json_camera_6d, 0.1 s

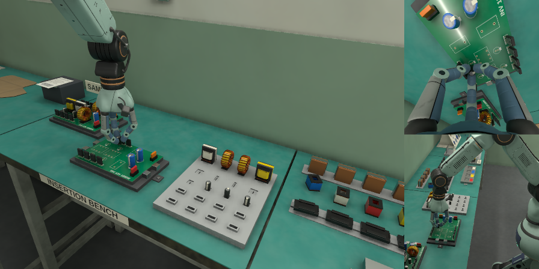R -235 8 755, -5 88 47, -100 -3 -6, 8, tips 0 -11 146, 10 6 146, -11 7 146. Base. Camera 432, 6 -87 -48
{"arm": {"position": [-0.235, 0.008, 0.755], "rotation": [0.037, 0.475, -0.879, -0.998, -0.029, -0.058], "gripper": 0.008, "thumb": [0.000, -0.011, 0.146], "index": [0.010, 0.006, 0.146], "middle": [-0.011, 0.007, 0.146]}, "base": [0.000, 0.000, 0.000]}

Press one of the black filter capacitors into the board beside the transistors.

{"arm": {"position": [-0.235, 0.013, 0.758], "rotation": [0.037, 0.478, -0.877, -0.998, -0.031, -0.059], "gripper": 0.000, "thumb": [0.000, -0.006, 0.144], "index": [0.003, 0.002, 0.142], "middle": [-0.004, 0.004, 0.143]}, "base": [0.000, 0.000, 0.000]}
